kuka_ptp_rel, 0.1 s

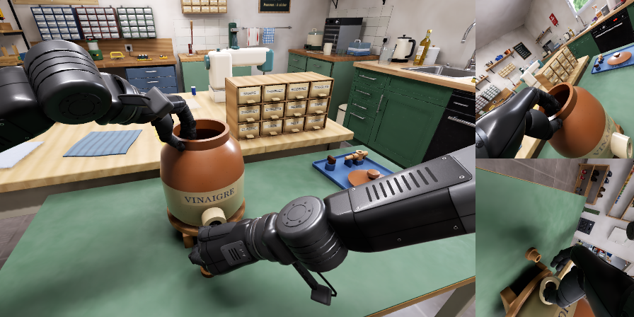R joints 138 19 -130 117 -157 11 -167, 505 63 99, 82 30 -49, -48 82 -30, 44, tips 15 17 125, 24 76 126, 6 77 126, -10 40 66, -21 39 60. L joints 120 47 -83 103 72 -63 42, 603 140 262, 32 -12 -94, -88 33 -34, 4, tips 17 -39 123, 29 -57 125, 7 -58 125, -10 -41 57, -22 -41 52. Torso joints 165. Base. Camera 188 6 469, 86 5 -50, 5 -100 -1

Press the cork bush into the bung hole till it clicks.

R: GRIP(44.8)
L: GRIP(0.0)
